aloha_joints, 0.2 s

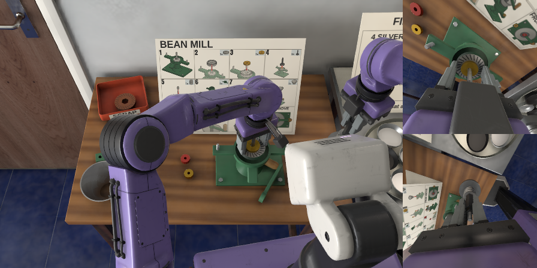R joints 139 64 72 120 -13 -128 -9, 382 -242 267, 0 0 -100, -94 -34 0, 18. L joints 134 2 53 93 -20 -74 97, 448 -35 131, 0 0 -100, 23 -97 0, 58. Torso joints 627. Base. Camera -34 160 979, 54 -6 -84, -16 -99 -3
[2.338, 0.036, 0.922, 1.624, -0.357, -1.297, 1.696, 0.62, 2.421, 1.116, 1.249, 2.088, -0.234, -2.237, -0.152, 0.19, 0.627, 0.000, 0.000, 0.000]

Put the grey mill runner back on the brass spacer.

[2.346, 0.042, 0.925, 1.624, -0.349, -1.307, 1.696, 0.62, 2.426, 1.113, 1.250, 2.086, -0.227, -2.242, -0.148, 0.00, 0.627, 0.000, 0.000, 0.000]
